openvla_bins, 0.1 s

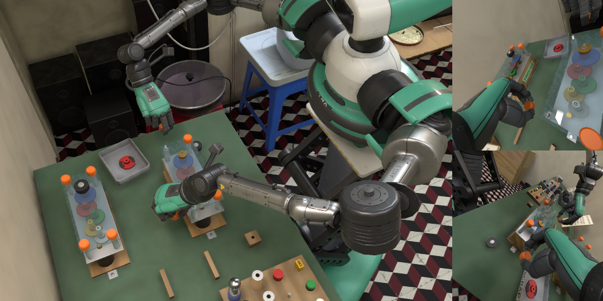R -181 -73 1299, 0 63 77, 56 64 -52, 14, tips 15 34 123, 23 63 125, 5 63 125, -10 43 56, -22 42 51. L -123 152 1110, 2 64 77, 97 19 -18, 14, tips 15 -34 123, 23 -62 125, 5 -64 125, -10 -43 56, -22 -42 51. Base. Camera 1085, 0 -63 -77

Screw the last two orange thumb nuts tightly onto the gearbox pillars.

128 128 123 130 123 122 0 129 129 127 128 128 128 128 128 128 128 128 128 128 128 128 130 124 125 128 119 117 0 128 129 128 129 127 128 128 128 128 128 128 128 128 128 128 128 128 128
